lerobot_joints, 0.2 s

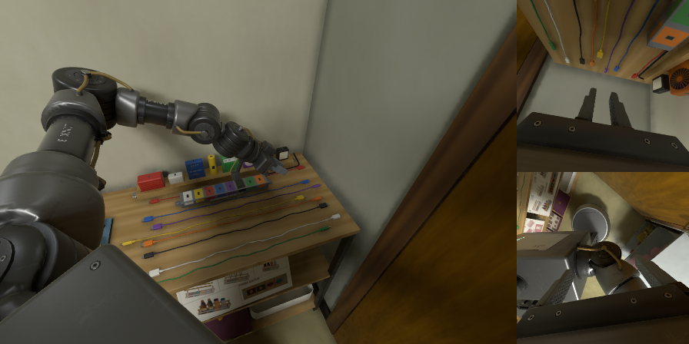R joints 25 147 46 129 -71 96 153, 136 -266 547, -12 8 -99, 18 -98 -10, 110. L joints 99 59 -119 108 -21 -9 -84, 614 293 150, 59 -45 -67, 60 80 0, 25. Torso joints 704. Base. Head 34 42. Camera 119 47 627, 62 42 -67, 56 -83 0
{"right_j1.pos": 24.6, "right_j2.pos": 146.9, "right_j3.pos": 46.4, "right_j4.pos": 128.5, "right_j5.pos": -71.4, "right_j6.pos": 96.4, "right_j7.pos": 152.8, "right_grip.pos": 100, "left_j1.pos": 99.1, "left_j2.pos": 58.9, "left_j3.pos": -119.0, "left_j4.pos": 107.9, "left_j5.pos": -21.1, "left_j6.pos": -8.8, "left_j7.pos": -84.3, "left_grip.pos": 22, "t1.pos": 704.1, "forward.pos": 0.0, "left.pos": 0.0, "turn_left.pos": 0.0, "pan.pos": 34.1, "tilt.pos": 42.0}

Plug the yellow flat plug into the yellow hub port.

{"right_j1.pos": 24.6, "right_j2.pos": 146.9, "right_j3.pos": 46.3, "right_j4.pos": 128.6, "right_j5.pos": -71.4, "right_j6.pos": 96.3, "right_j7.pos": 152.6, "right_grip.pos": 100, "left_j1.pos": 86.0, "left_j2.pos": 59.1, "left_j3.pos": -118.3, "left_j4.pos": 107.3, "left_j5.pos": -2.6, "left_j6.pos": -13.2, "left_j7.pos": -94.6, "left_grip.pos": 22, "t1.pos": 704.2, "forward.pos": 0.1, "left.pos": 0.0, "turn_left.pos": 0.0, "pan.pos": 34.1, "tilt.pos": 42.0}
